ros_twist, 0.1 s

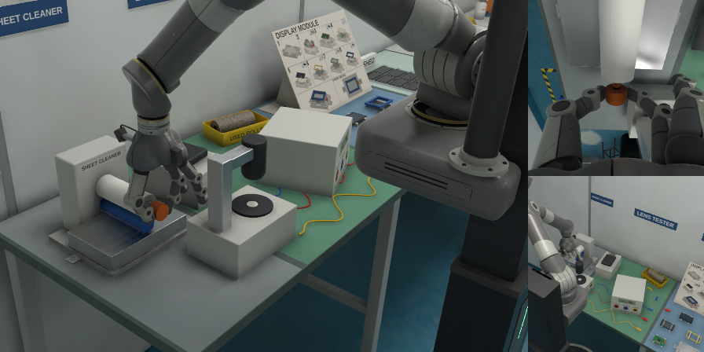R 485 326 121, 1 -1 -100, 1 -100 1, 27, tips 0 -26 175, 30 100 175, 0 24 177, -30 95 176. Base. Camera -319 1040 769, 53 -70 -47, -78 -62 3

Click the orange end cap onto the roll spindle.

twist: {linear: {x: 0.044, y: 0.002, z: 0.002}, angular: {x: 0.00, y: 0.00, z: 0.00}}
gripper: {position: 0.013}
thumb: {thumb_x: 0.000, thumb_y: 0.000, thumb_z: 0.000}
index: {index_x: 0.000, index_y: 0.000, index_z: 0.000}
middle: {middle_x: 0.000, middle_y: 0.000, middle_z: 0.000}
ring: {ring_x: 0.000, ring_y: 0.000, ring_z: 0.000}
cmd_vel: {linear: {x: 0.000, y: 0.000}, angular: {z: 0.00}}
